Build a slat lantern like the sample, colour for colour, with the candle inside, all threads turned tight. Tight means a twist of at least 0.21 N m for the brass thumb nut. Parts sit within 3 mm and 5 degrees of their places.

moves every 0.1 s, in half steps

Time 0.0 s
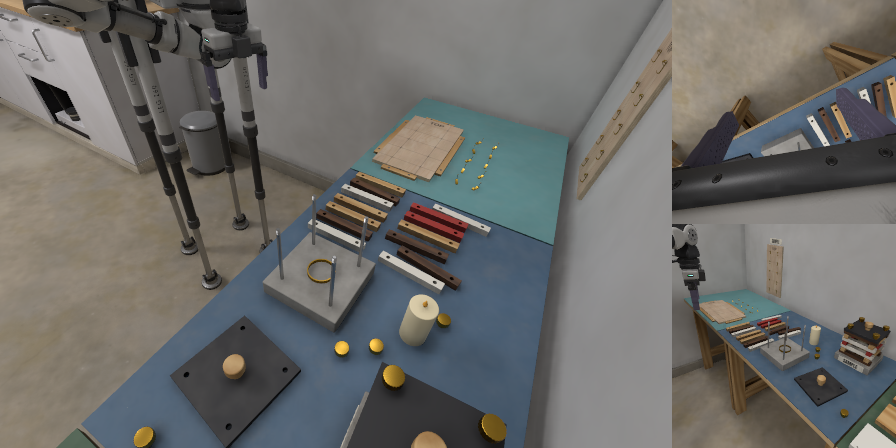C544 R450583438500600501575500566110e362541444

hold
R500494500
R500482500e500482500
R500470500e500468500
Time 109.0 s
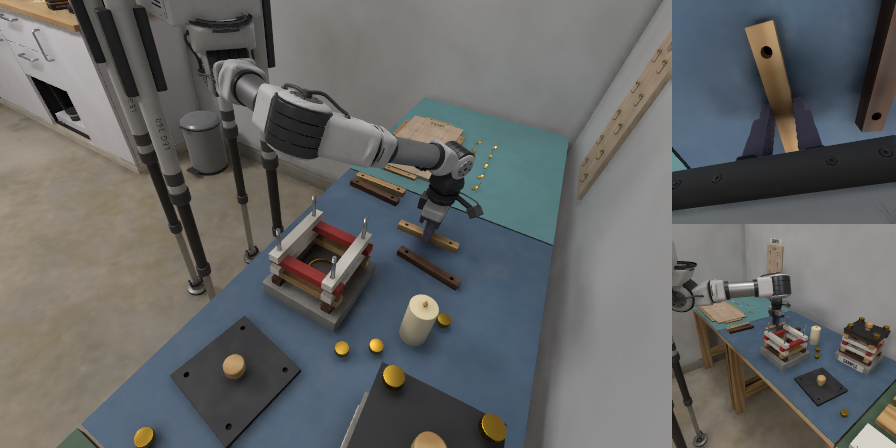C544 R568654399500600501448501414021e490564368

hold
hold
R500488500
R500468500
R490442497
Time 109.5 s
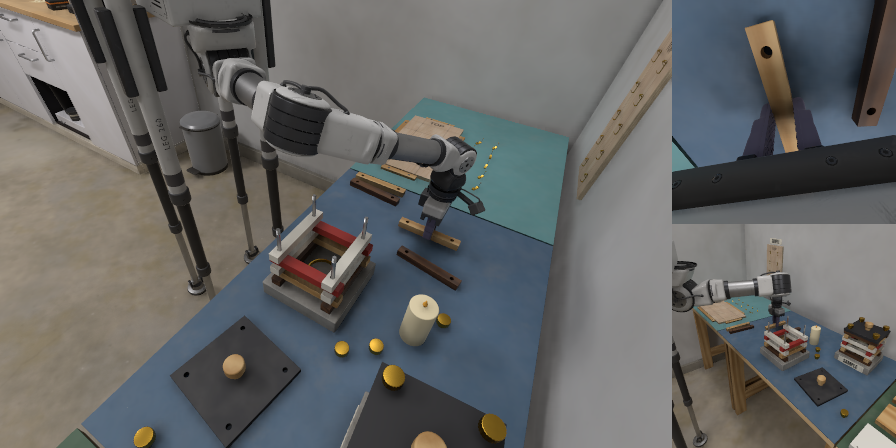C544 R568651399500600501448501414021e489562368

R477422492
R459412484e451450483
R444414478500498502500e438452480
R432422473
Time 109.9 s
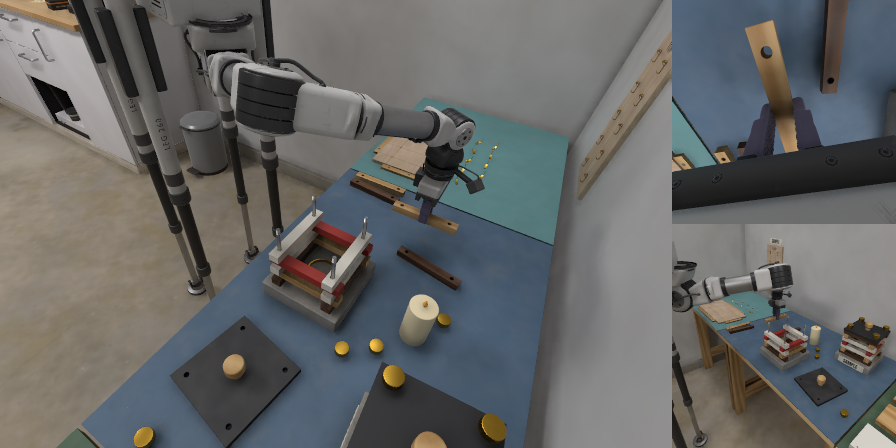C544 R559634396500600501449501414021e480553365

R426426473
R424430471
R421434470
R417440468e403490483
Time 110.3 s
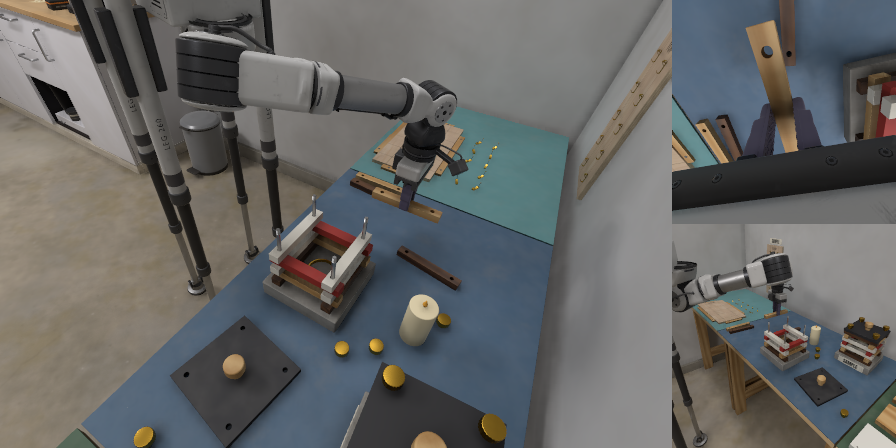C544 R544620390500600501449501414021e463543362

R415442468e401500484
R413448465e398494492
R411450465e399480502
R413458467e401498503
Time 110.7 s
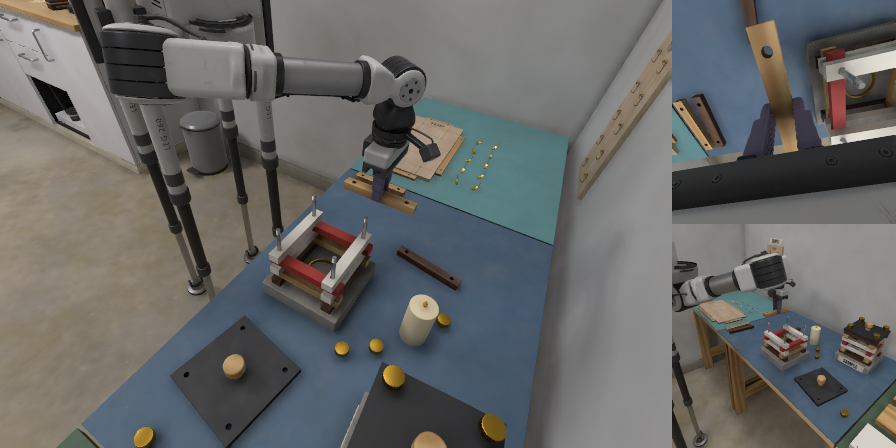C544 R527609383500600501449501414021e443542360

R419466470e410522499
R430478473e424528501
R446486479
R465494487
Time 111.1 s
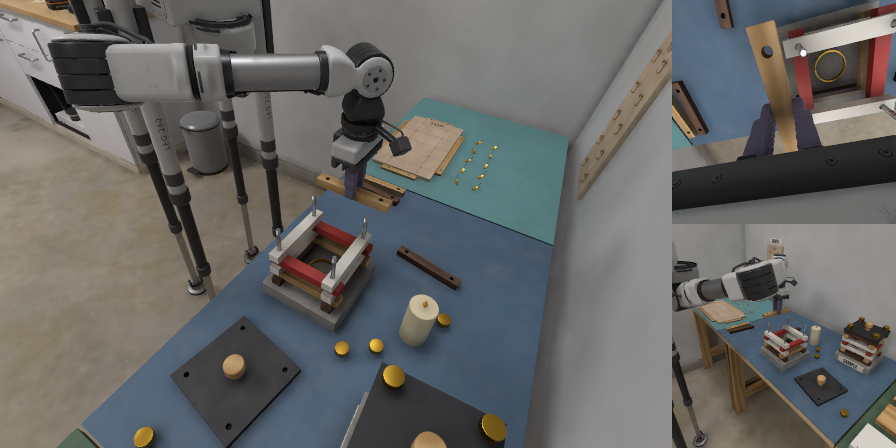C544 R514605378500600501449501414021e426545360

R484498494
R496500498498500500500
hold
hold
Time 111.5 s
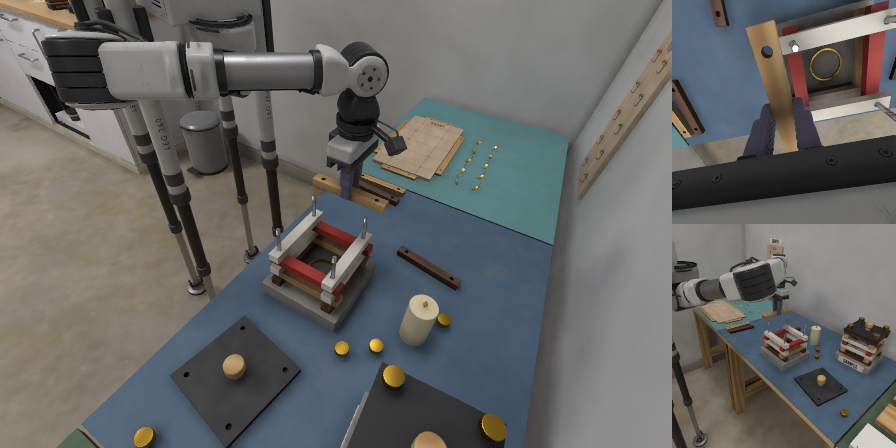C544 R513605378500600500449500414021e424545361

R489502491
R480502480
R476504478
R482504482
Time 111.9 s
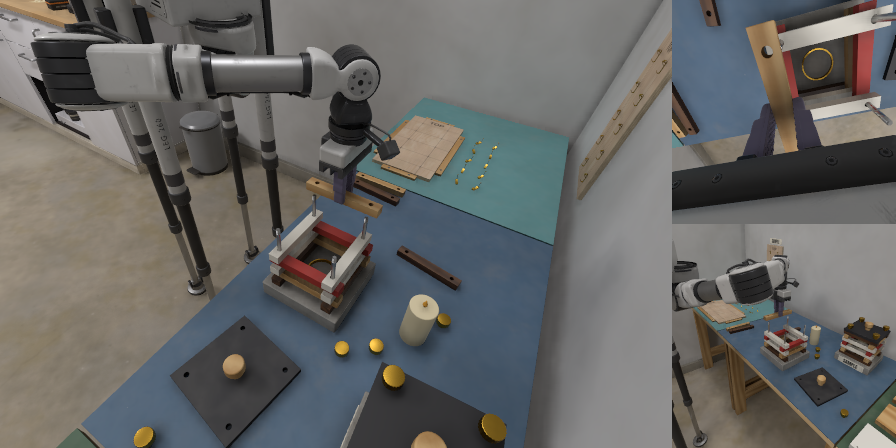C544 R509605375500600501449501414021e420546362

R489510489
R496512496
R500516500
R500520500
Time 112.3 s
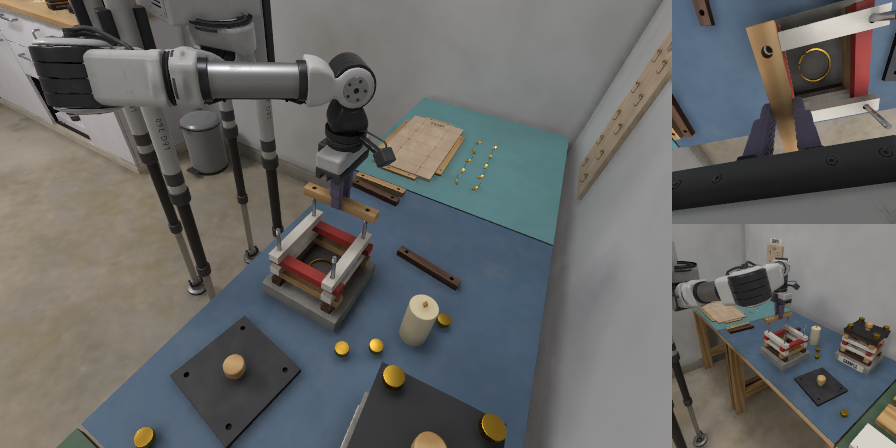C544 R508608374500600500449500414021e419547362

R500530500
R500540500
R500550500
R500552500
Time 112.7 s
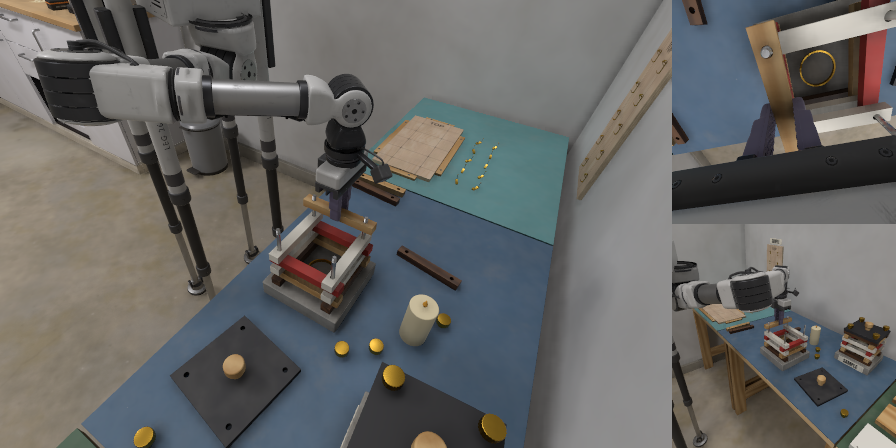C544 R508616374500600501449500414021e419550361

R500546500
R500534500
R500518500
hold
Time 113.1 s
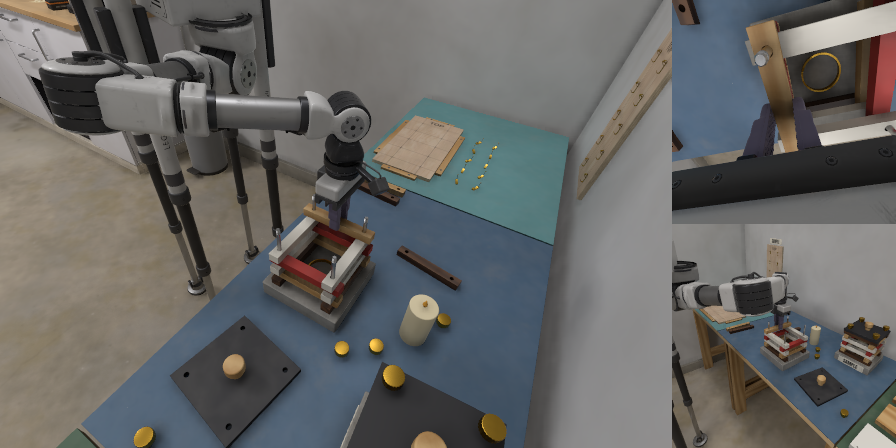C544 R508622374500600501449500414021e420553360

hold
R500506500500500500510
hold
hold
hold
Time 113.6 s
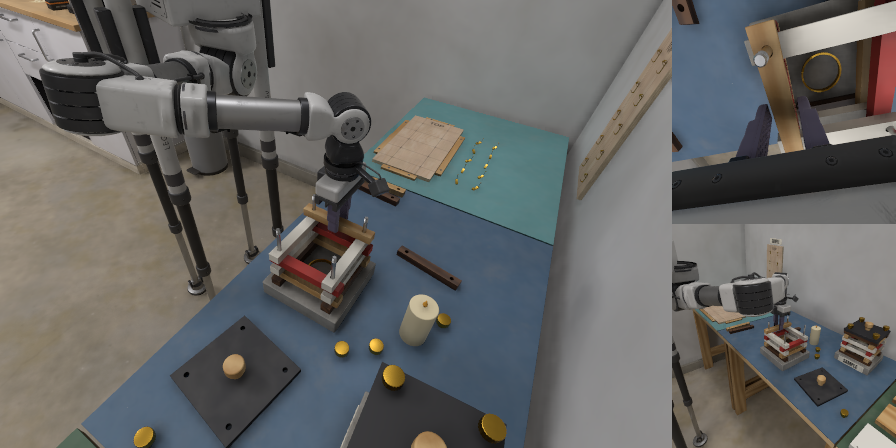C544 R508622374500600501449500414031e420553360

hold
hold
R500486502
R502464504
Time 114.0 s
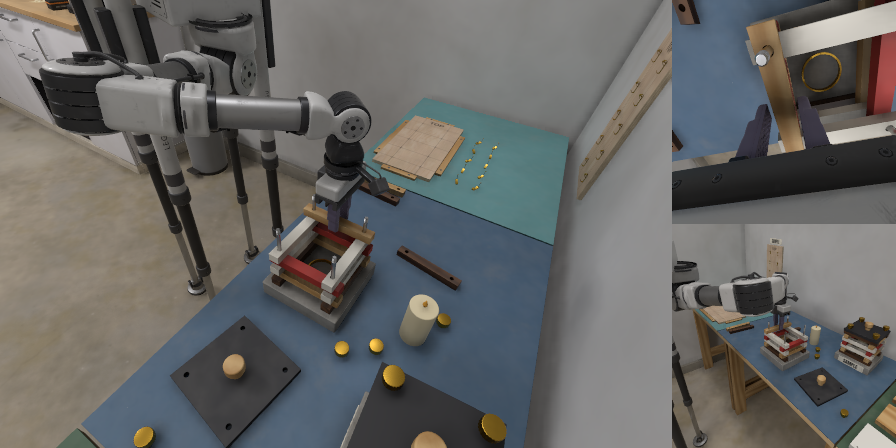C544 R508621374500600501449500414031e420553360

R512450523
R526454559
R539474590
R544494603
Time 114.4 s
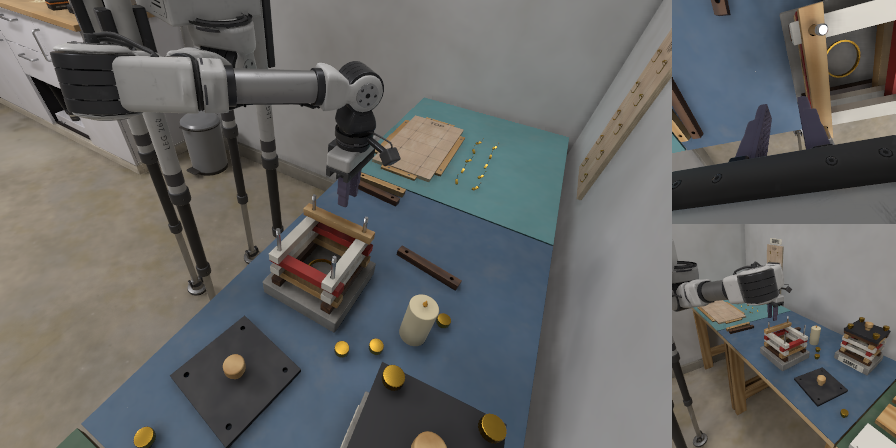C544 R514613387500600500449500414031e426548360

R546510607
R546518607e597498491
R546524607
R546530605
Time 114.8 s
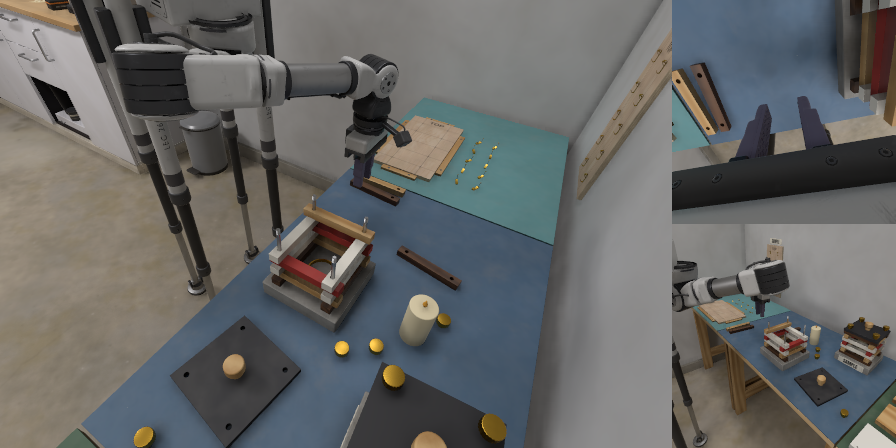C544 R523617408499600500449500414031e446546359

R544534603
R544536603502500498500
R545540601
R545544601
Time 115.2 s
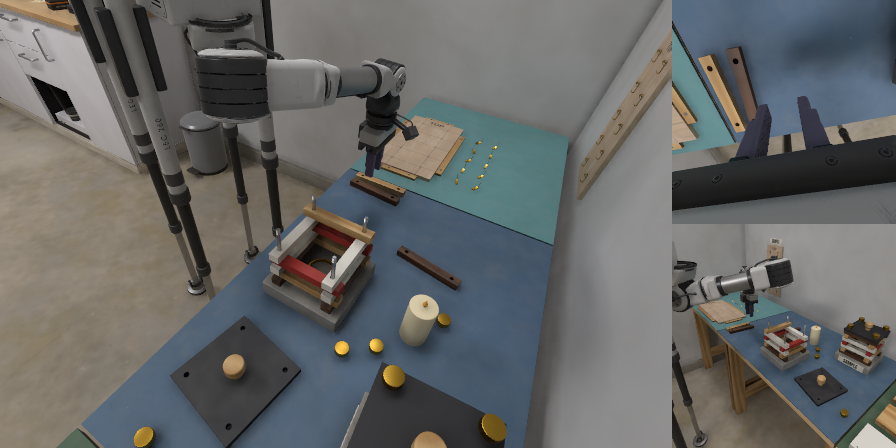C544 R531625428500600500449500414031e469547362

R543548599
R541554596
R538558588e600542546
R533562578
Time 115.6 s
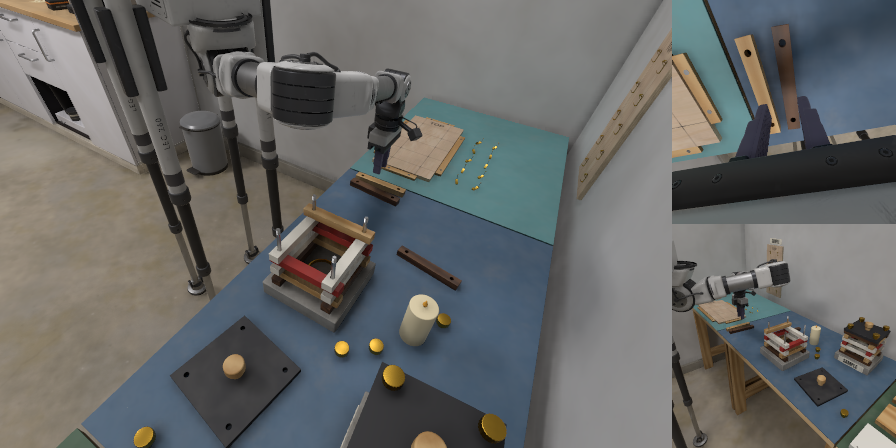C544 R539636447499600500449500414031e492553371

R524560559
R514554538
R508538517
R504518504
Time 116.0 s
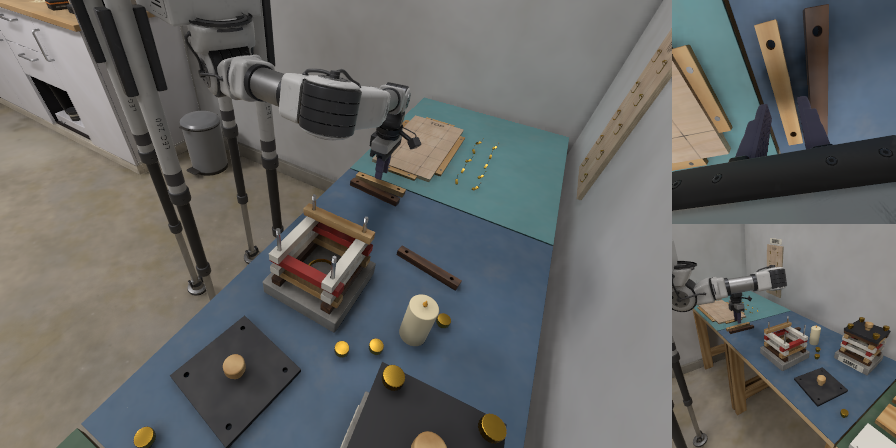C544 R542646453499600500449500414031e502560377

hold
R500498500
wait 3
R500518498
R502536498
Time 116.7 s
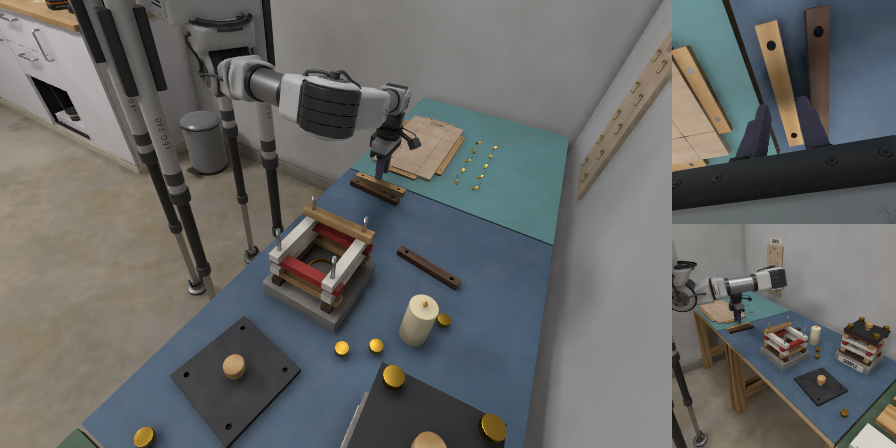C544 R542646453500600500449500414031e502561377

R500546498
R500540500
R498526500
hold
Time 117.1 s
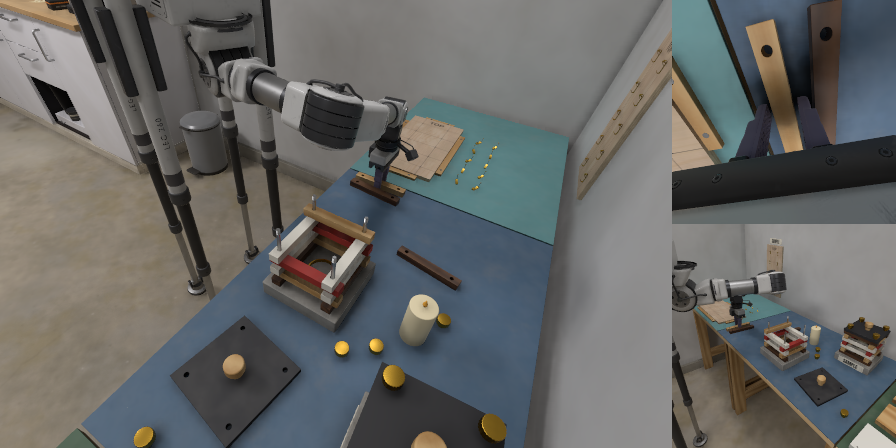C544 R542654453500600500449500414031e503565378

hold
hold
R500500500500502500482
hold
R500500500500500500500
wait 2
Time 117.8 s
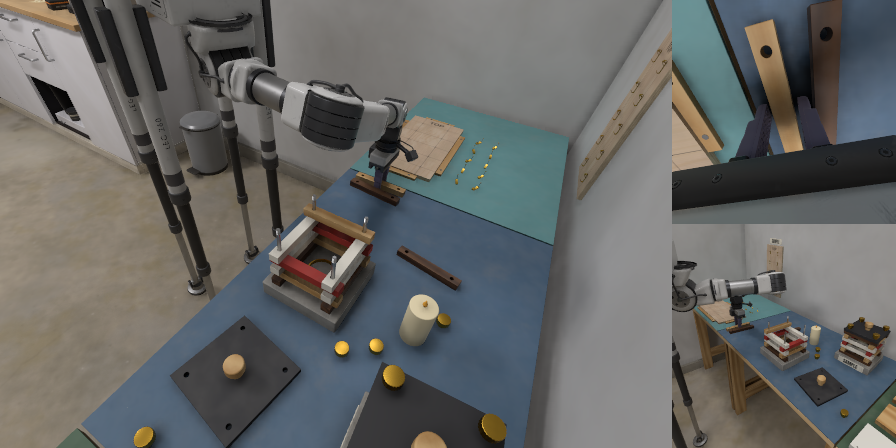C544 R542654453500600500449500414031e503565378

hold
hold
hold
hold
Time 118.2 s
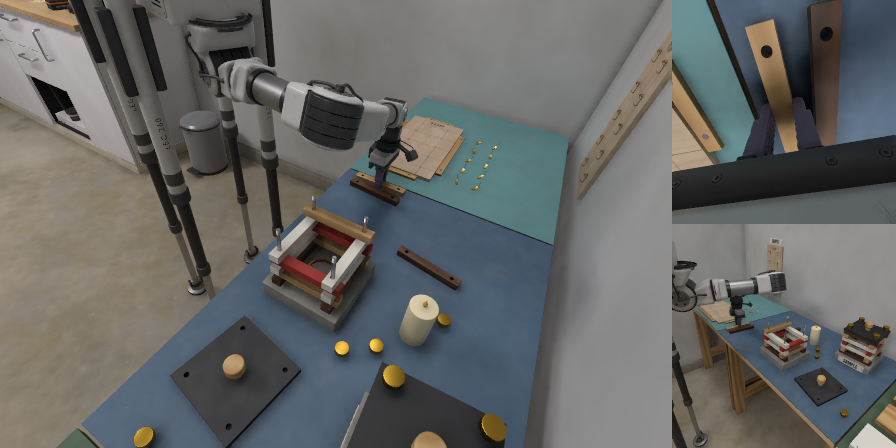C544 R542654453500600500449500414021e503565378

hold
R500488500
R500466498
R495438487
R487416473
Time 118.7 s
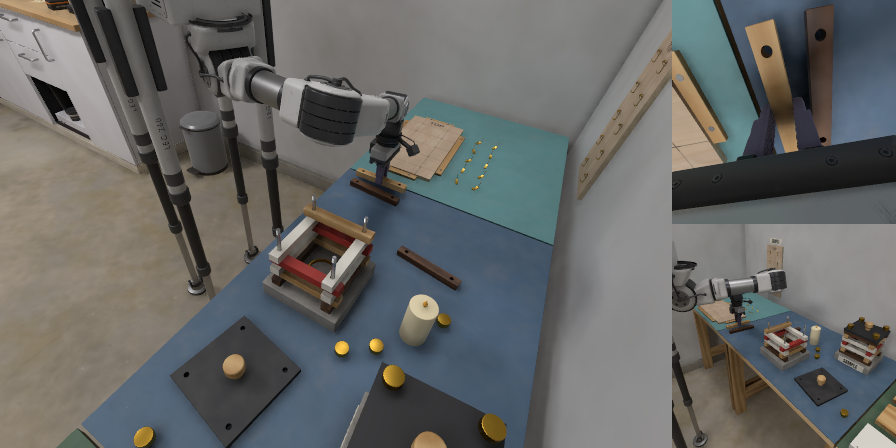C544 R542648452500600500449500414021e501561377

R479410452
R472416435
R465424422
R462432416
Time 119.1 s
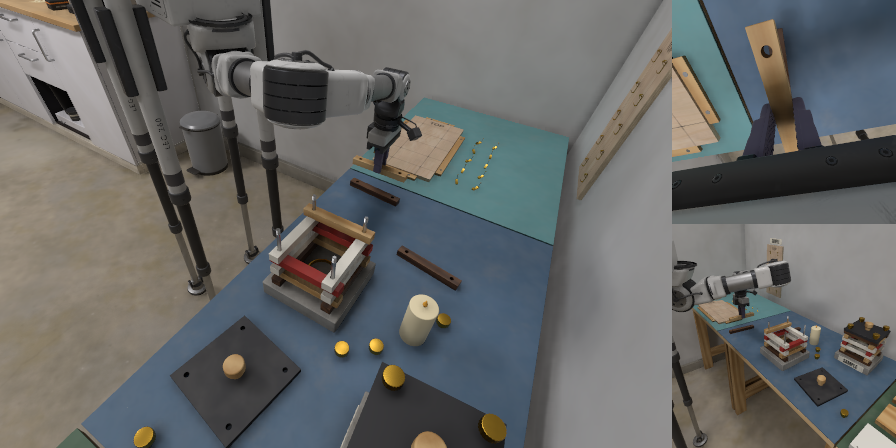C544 R537631440500600501449501414021e486551368

R460438412
R461444410
R459448408
R457450405
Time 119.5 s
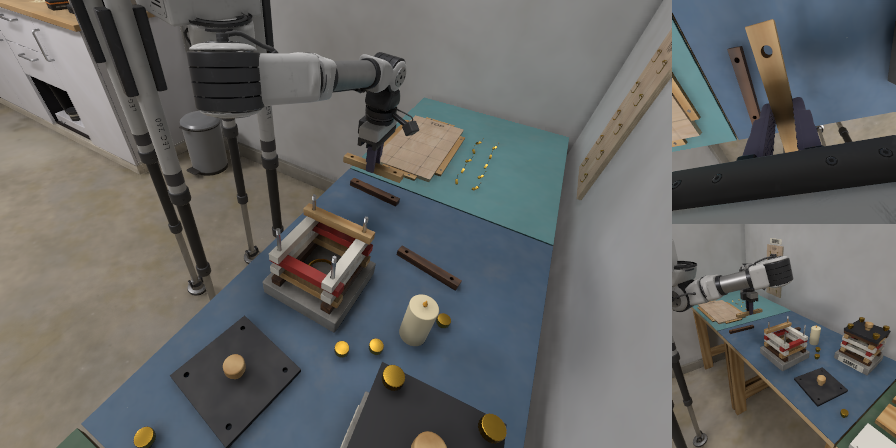C544 R529619423500600501449501414021e464545361

R457454403
R457456403e394500492
R455460401498500502500
R455462401
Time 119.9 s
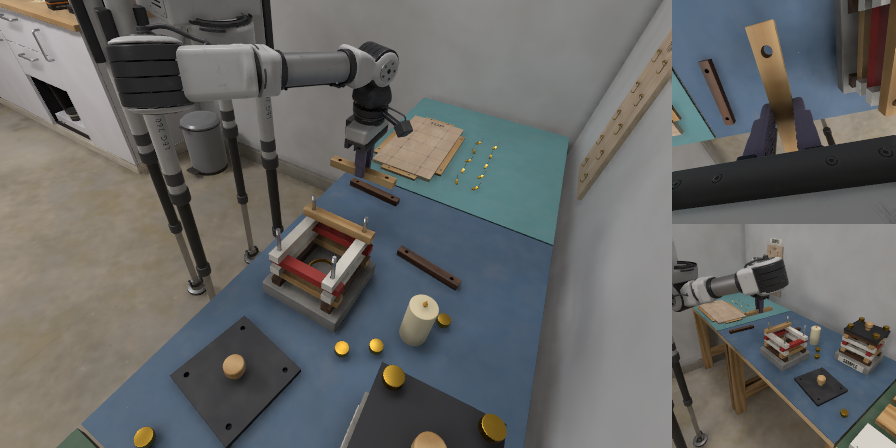C544 R520610403500600501449501414021e442544359

R455464401
R455468401
R454472399
R454474397
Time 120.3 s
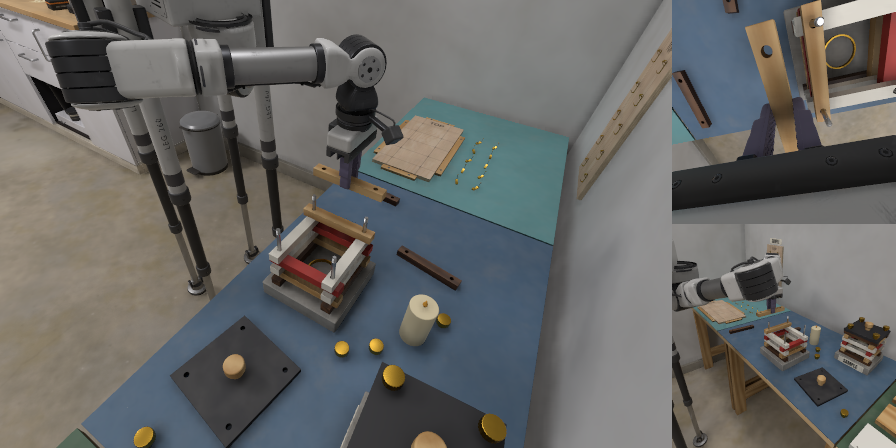C544 R511604383500600501449501414021e424545361

R454478397
R454484397
R457494401
R461504410
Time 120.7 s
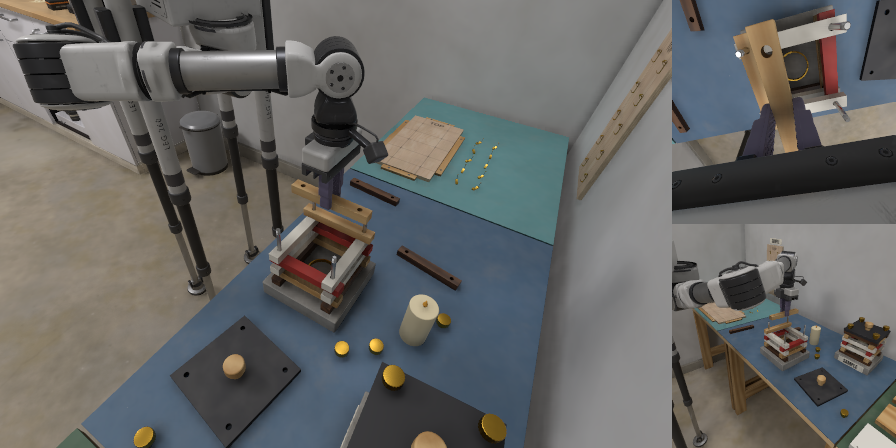C544 R502600363500600501449501414021e412547364

R469514429
R478526454
R488526477
R497516492
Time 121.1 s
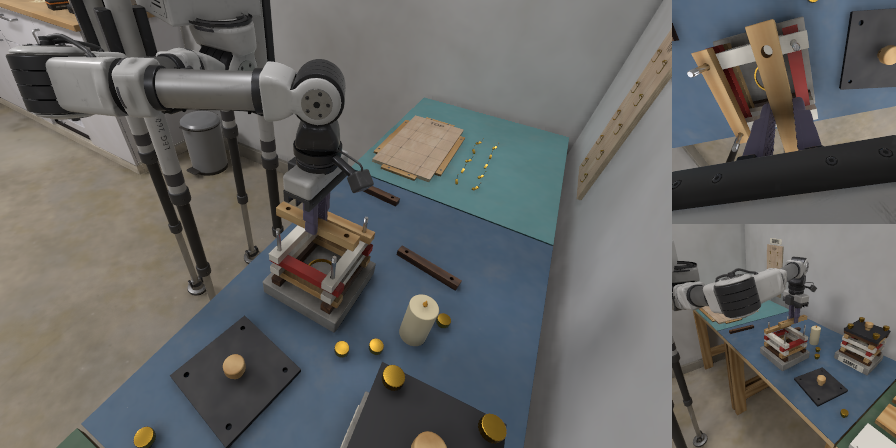C544 R497604352500600501449501414021e408551365

hold
hold
hold
hold
R489500491
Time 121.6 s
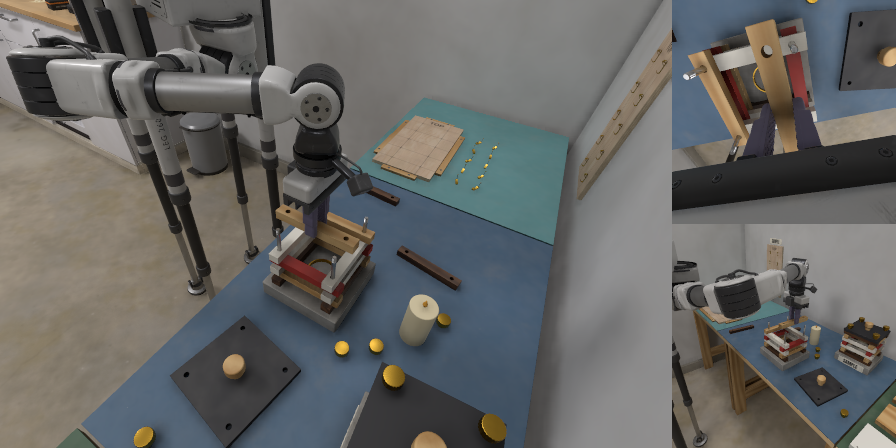C544 R497605352500600501449500414021e408551365

R480500482
R476502480
R479504484
R489508491
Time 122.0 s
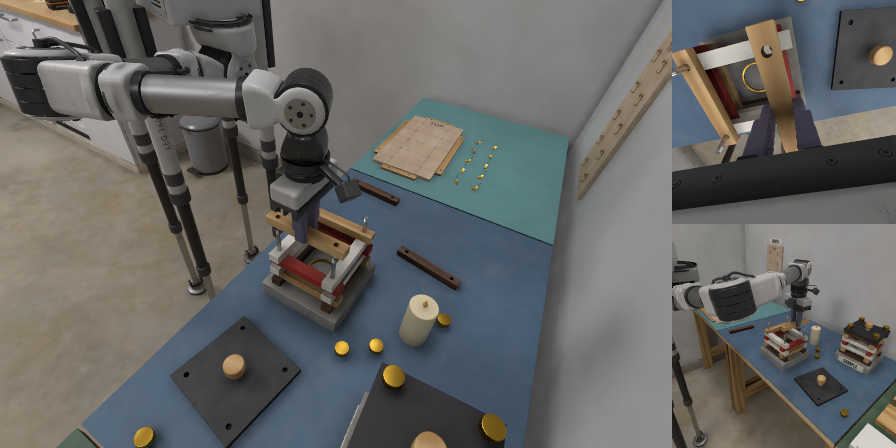C544 R493606349500600501449501414021e405552366

R496512496
R500516500
R500520500e500518496
R500530500
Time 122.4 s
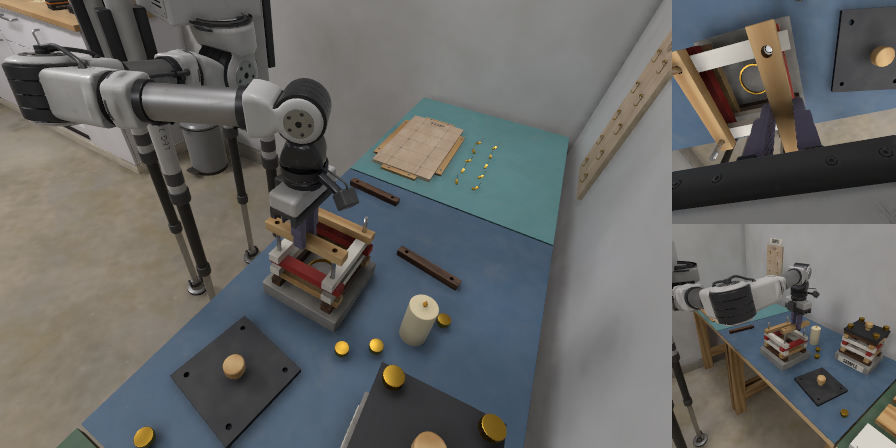C544 R493609348500600501449500414021e405554366

R500540500
R500550500
R500552500
R500546500
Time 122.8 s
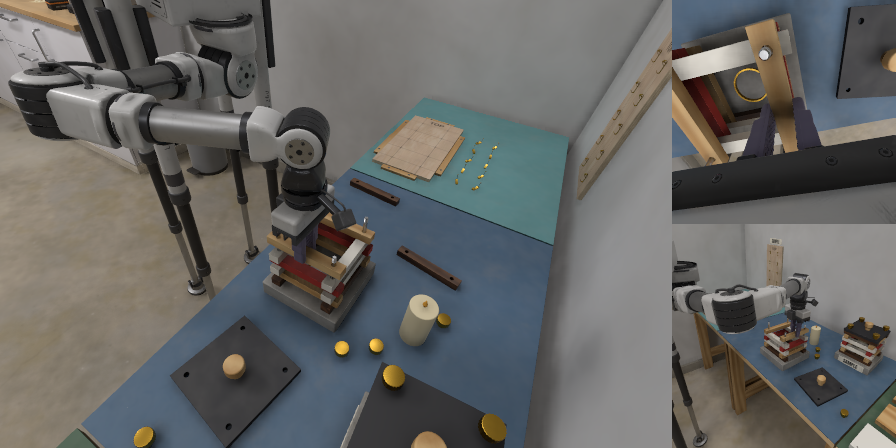C544 R493619348500600501449501414021e404559365

R500534500
R500518500
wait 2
R500502500500500500510
hold
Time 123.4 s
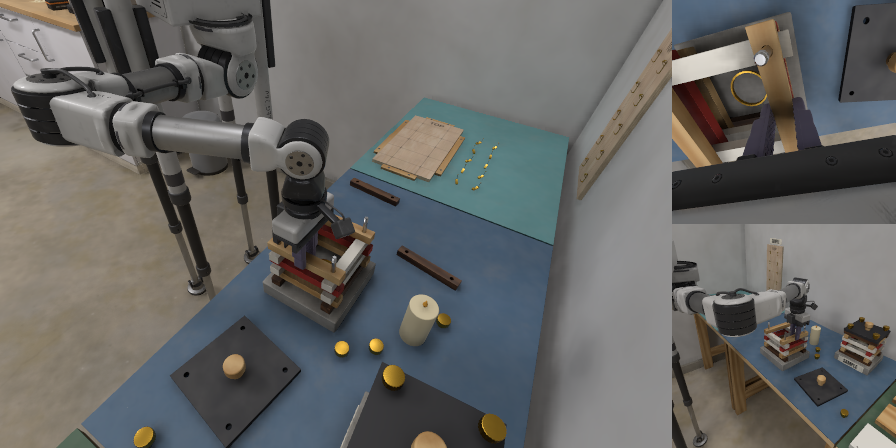C544 R493622348500600501449501414021e404561364

hold
hold
hold
hold
R500488500
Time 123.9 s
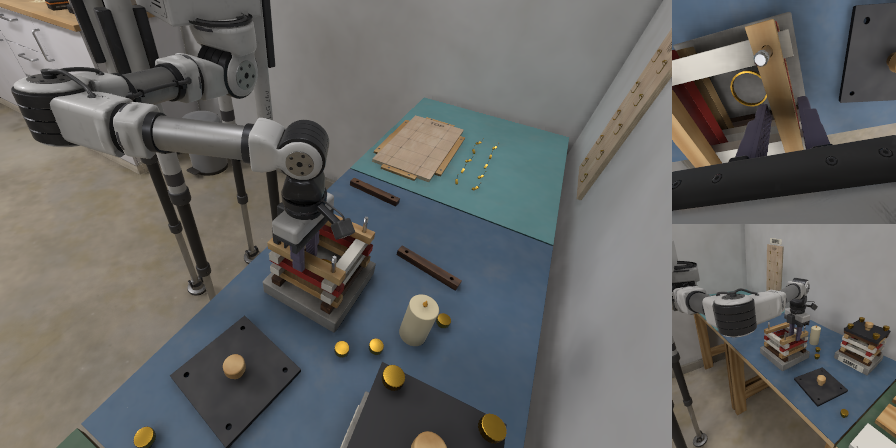C544 R493622349500600501449501414031e404561364

R500466500
R506438503
R516416506500502500500
R537414514500504500500
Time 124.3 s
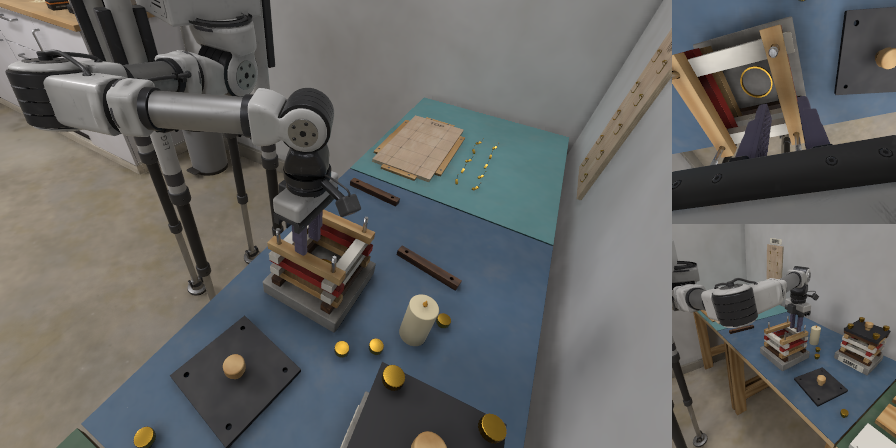C544 R495609349500600501448500415031e405555365

R564430522500506500500
R587458531
R599488536502504500500
R603514536500506500500
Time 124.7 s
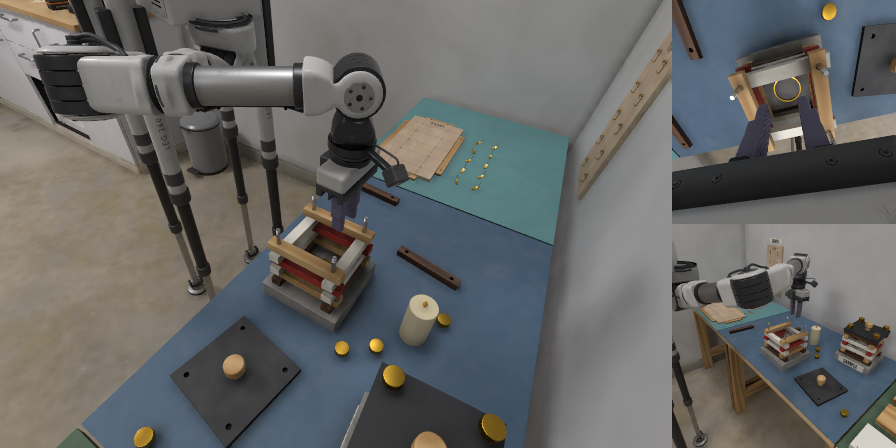C544 R512602355500600501445501416031e420549361

R601532534500506500500
R597542534500506500500
R593550533500506500500
R591556531500506498500e589530491
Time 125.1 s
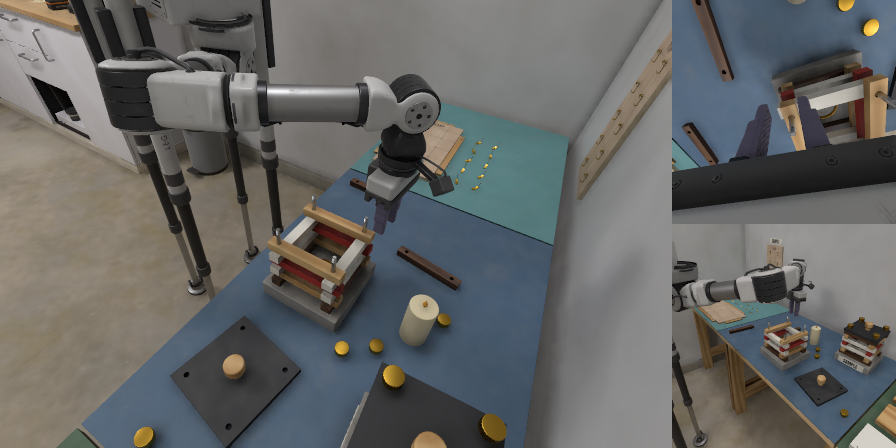C544 R531611362499600501442500419031e440550357

R587560531500506498500e587534494
R585564530500506498500e585538498
R582568528500506500500
R578574528500506500500
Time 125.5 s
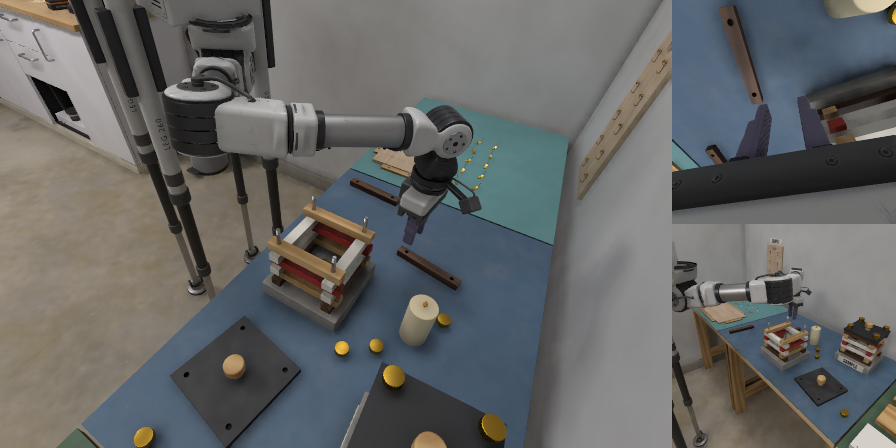C544 R548624367499600501438500421031e457558357

R574578525
R568578525498504498500
R556576522500504498500
R541566514500504498500
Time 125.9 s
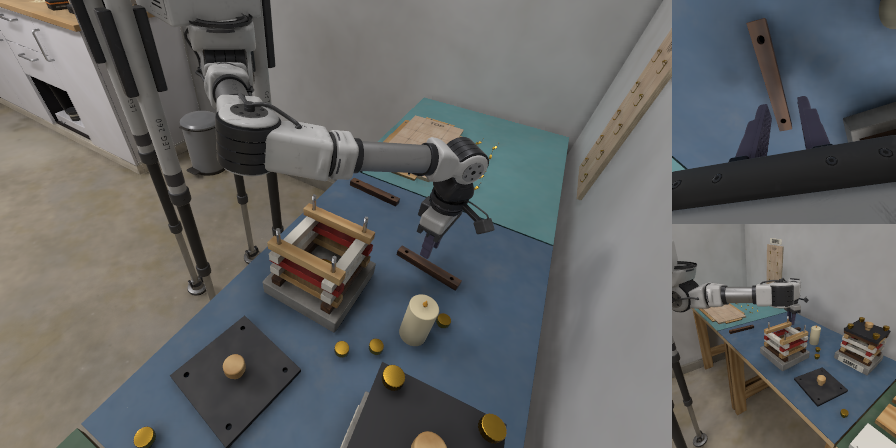C544 R561640372499600501436500423031e472566360

R524554506
R512536503
hold
hold
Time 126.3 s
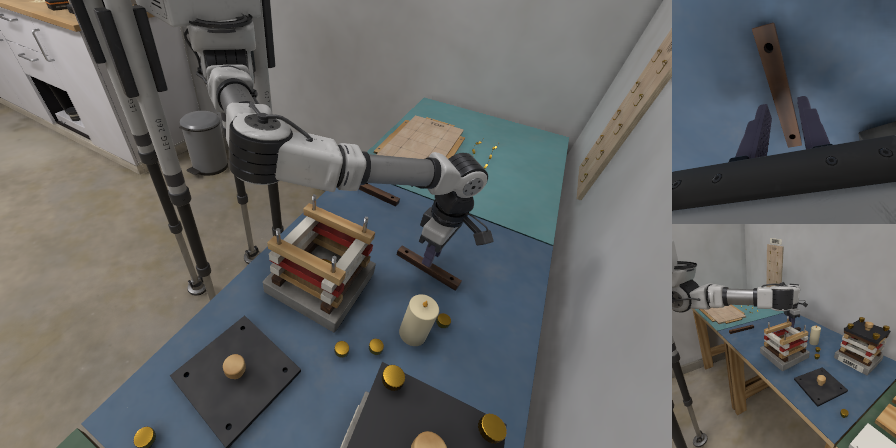C544 R563646373500600501436500423031e475570361

R500500500
hold
R500504502
R502518502
R502534504
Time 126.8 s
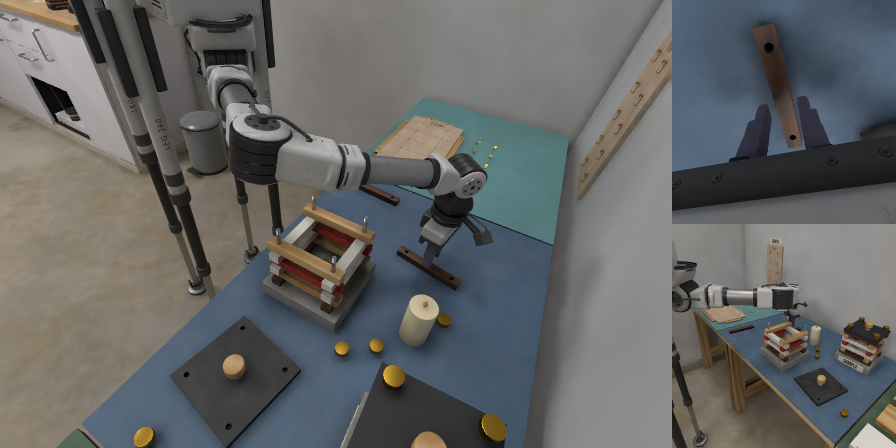C544 R563647373500600501436500423031e476571361

R502544502
R500540502
R500526500
hold
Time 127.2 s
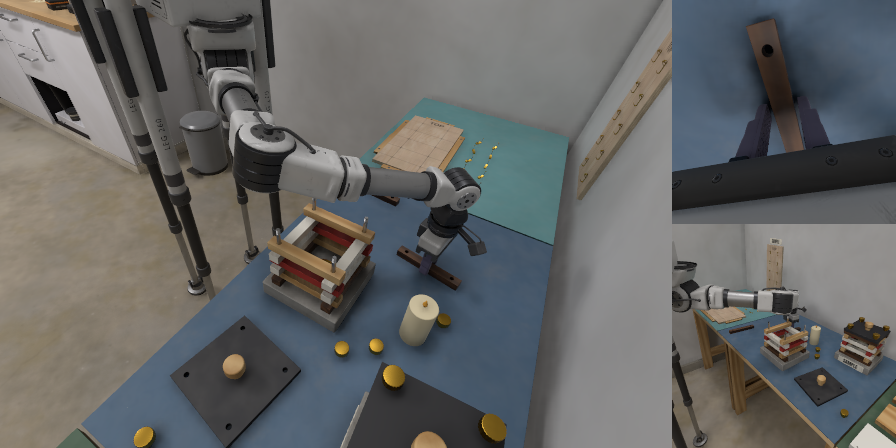C544 R563655374500600501436501423031e477575361

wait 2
R500498500500500500482
hold
R500500500
hold
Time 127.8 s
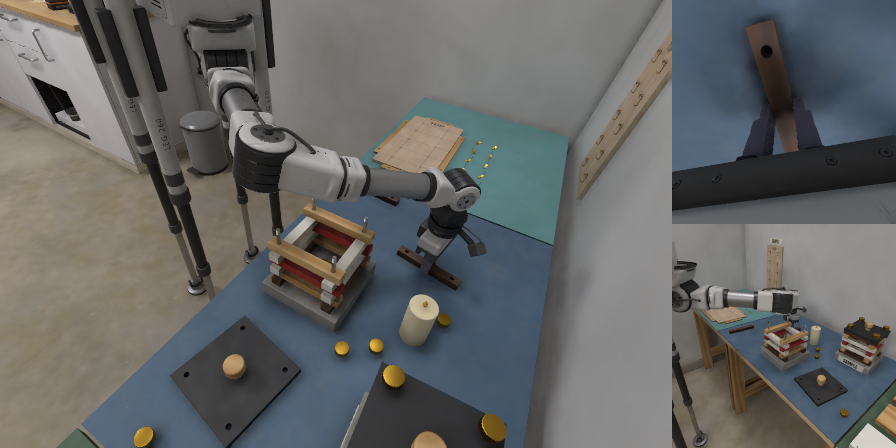C544 R563655373500600501436501423021e476575361

hold
hold
R500488500500502500500
R500466500500504500490
R500438500500512500500
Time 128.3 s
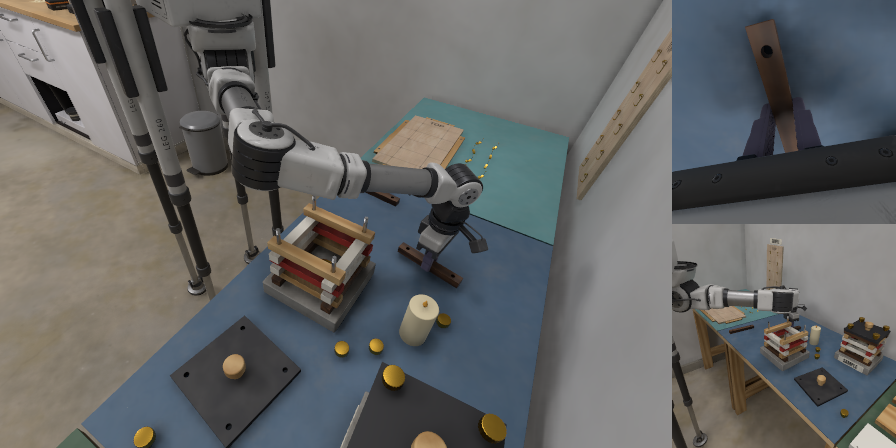C544 R563651373500600501434500425021e476573361

R498416498500524500500
R494406497500534500500
R490408495500538500500
R488416495500540502500
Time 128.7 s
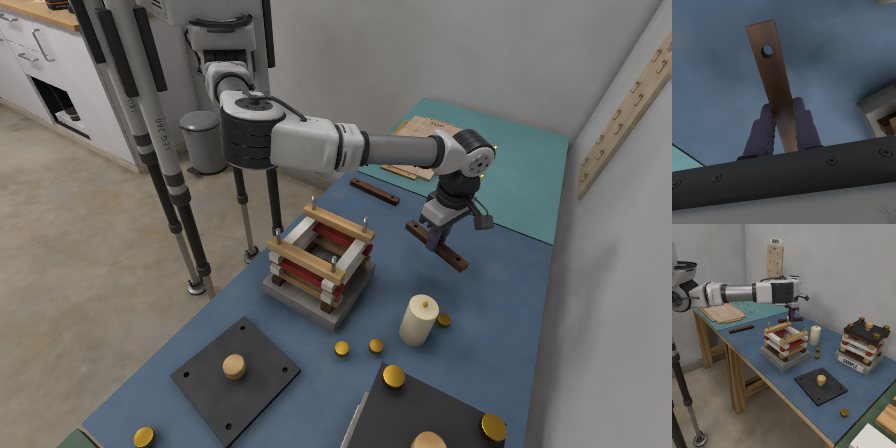C544 R562633372500600500418500442021e474564361

R487420493500540502500
R483424490500538500500
R477430488500538500500
R473434485502538500500e470468497
